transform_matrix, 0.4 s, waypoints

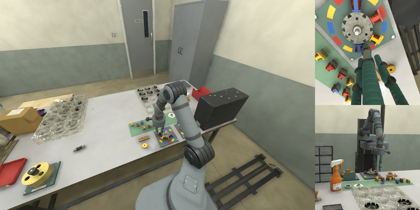R 510 -68 67, 1 0 -100, -98 -21 -1, 36. Base. Camera 18 137 820, 71 -28 -64, -37 -93 0
matrix: 0.213 -0.977 0.010 0.510 -0.977 -0.213 -0.001 -0.068 0.003 -0.010 -1.000 0.067; gripper: 0.036
base: 0.000 0.000 0.000

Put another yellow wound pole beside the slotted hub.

matrix: 0.702 -0.712 0.003 0.593 -0.712 -0.702 -0.004 -0.012 0.005 0.000 -1.000 0.060
